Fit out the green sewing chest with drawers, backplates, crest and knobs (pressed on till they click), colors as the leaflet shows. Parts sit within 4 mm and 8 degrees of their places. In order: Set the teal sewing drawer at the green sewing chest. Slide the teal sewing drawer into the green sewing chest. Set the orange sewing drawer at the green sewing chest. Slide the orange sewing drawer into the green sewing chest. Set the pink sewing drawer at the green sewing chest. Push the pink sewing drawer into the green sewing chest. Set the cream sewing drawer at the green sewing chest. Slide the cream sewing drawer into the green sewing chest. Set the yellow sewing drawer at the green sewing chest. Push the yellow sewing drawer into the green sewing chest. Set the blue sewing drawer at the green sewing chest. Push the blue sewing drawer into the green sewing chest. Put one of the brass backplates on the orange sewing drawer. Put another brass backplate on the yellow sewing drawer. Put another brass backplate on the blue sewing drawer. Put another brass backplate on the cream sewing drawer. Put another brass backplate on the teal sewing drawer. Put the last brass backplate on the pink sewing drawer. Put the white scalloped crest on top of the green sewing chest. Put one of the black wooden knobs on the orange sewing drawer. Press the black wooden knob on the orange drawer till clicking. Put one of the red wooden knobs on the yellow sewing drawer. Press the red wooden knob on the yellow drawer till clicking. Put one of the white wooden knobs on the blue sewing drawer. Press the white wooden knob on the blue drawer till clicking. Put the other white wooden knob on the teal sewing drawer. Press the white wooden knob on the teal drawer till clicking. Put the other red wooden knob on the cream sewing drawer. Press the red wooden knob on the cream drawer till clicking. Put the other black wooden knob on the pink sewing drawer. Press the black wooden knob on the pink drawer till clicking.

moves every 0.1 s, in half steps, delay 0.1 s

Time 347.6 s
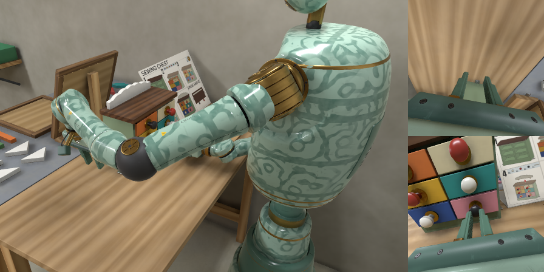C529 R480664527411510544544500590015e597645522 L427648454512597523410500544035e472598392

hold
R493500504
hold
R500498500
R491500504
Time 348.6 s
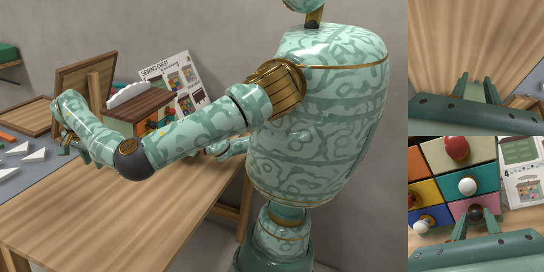C529 R476664529411510544544500590035e594645523 L426648454512597523410501544035e472598392

R500500500500500500464
hold
hold
hold
hold
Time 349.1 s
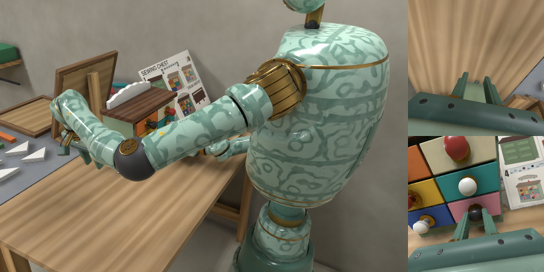C529 R476665529411510544544501590027e594645523 L426648454512597523410501544035e472598392

R505500497
R509500496
R510498494
R509498496
hold
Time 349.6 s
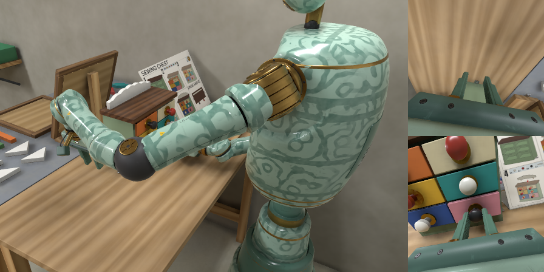C529 R477665528411510544544501590027e595645522 L426648454512597523410501544035e472598392

hold
hold
R495500503
R491500504
R488498505
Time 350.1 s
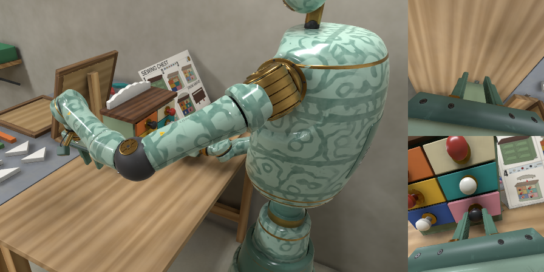C529 R477665528411510544544501590027e594645523 L426648454512597523410501544035e472598392

R490498506
hold
R496500501500500500517
hold
hold
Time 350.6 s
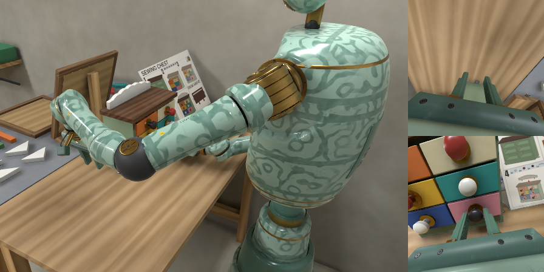C529 R475665529411510544544501590044e593645523 L426648454512597523410501544035e472598392

R502498500
hold
hold
hold
R521498489
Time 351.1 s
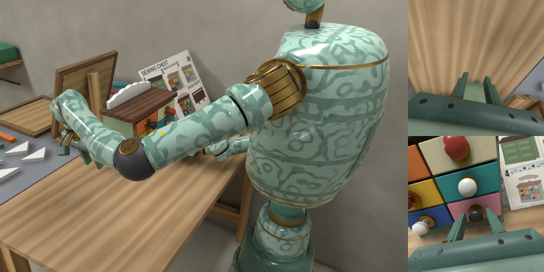C529 R475665529411510544544501590044e593645523 L426648454512597523410501544035e472598392

R545494478
R563482470
R567468469
R561464472
R544470480
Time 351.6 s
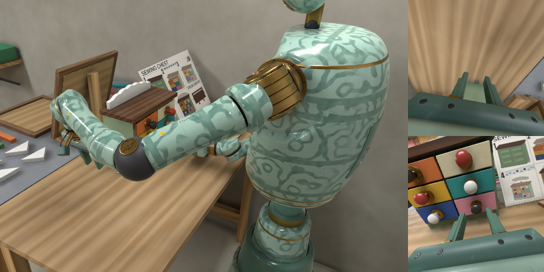C529 R488660523411510544544501590044e607645520 L426648454512597523410501544035e472598392

R524482487
R507494496
hold
hold
hold
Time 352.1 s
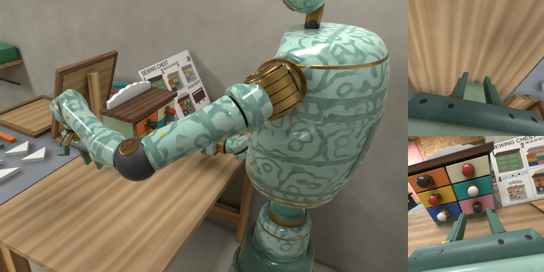C529 R493657520411510544544501590044e610645519 L426648455512597523410501544035e472598392

hold
hold
hold
hold
hold
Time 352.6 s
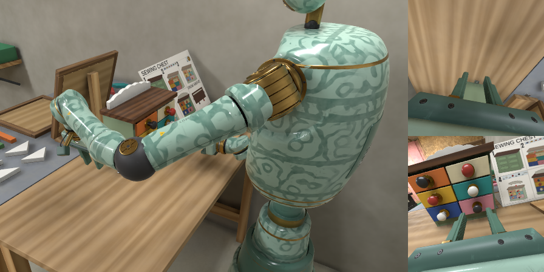C529 R493657520411510544544501590044e610645519 L426648454512597523410501544035e472598392

hold
hold
hold
hold
hold
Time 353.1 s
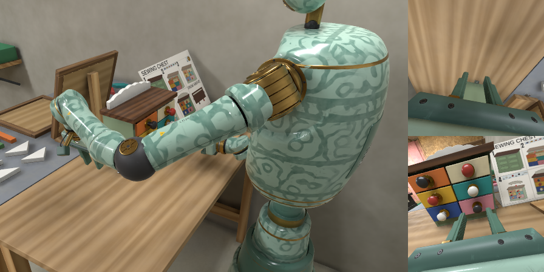C529 R493657520411510544544501590044e610645519 L426648454512597523410501544035e472598392

hold
hold
hold
hold
hold
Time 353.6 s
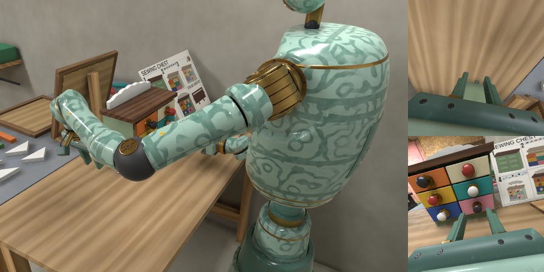C529 R493657520411510544544501590044e610645519 L426648454512597523410501544035e472598392

done
